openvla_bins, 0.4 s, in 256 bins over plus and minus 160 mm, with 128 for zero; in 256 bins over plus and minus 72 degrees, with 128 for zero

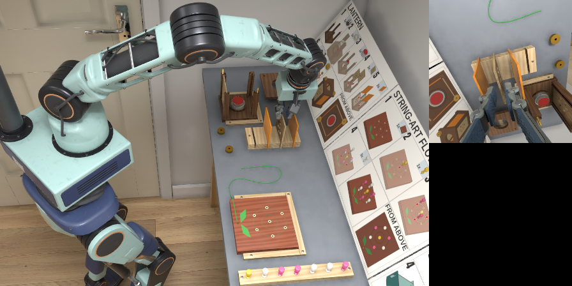R 205 -90 1327, -6 41 91, -99 6 -9, 18. Base. Camera 1061, 3 -66 -75

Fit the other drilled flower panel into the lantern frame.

127 136 143 128 128 128 33 128 128 128
